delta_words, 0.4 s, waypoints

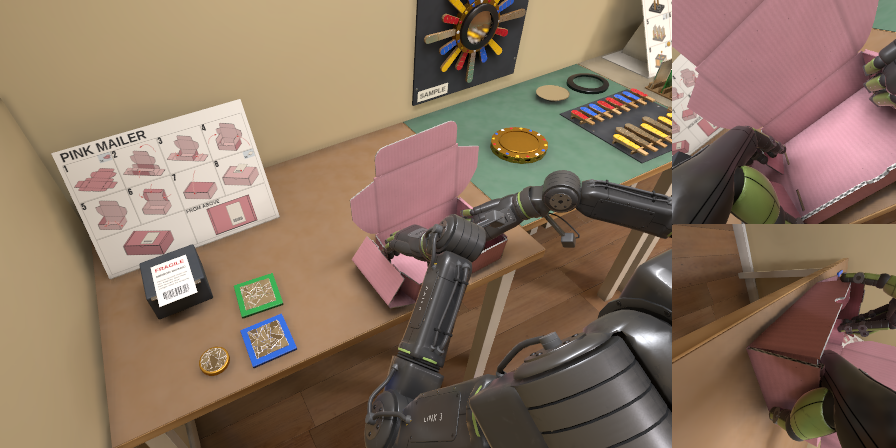R 260 764 746, -26 68 68, -85 17 -50, 4, tips 16 36 125, 22 56 126, 4 54 125, -13 52 121, -27 53 109. L 109 719 603, -3 100 5, 49 6 -87, 88, tips 14 5 124, 21 -96 127, 4 -99 125, -13 -96 122, -28 -98 105. Base. Camera 786, -5 70 71, 100 8 0

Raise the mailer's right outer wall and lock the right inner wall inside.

R right 1 down 6 tipaway 0 close 4t504527488i499488495m500495498r501497499l500500500 L right 2 down 5 away 1 tipaway 0 close 35t501473501i500508501m500508500r500502500l500502501 B500500500
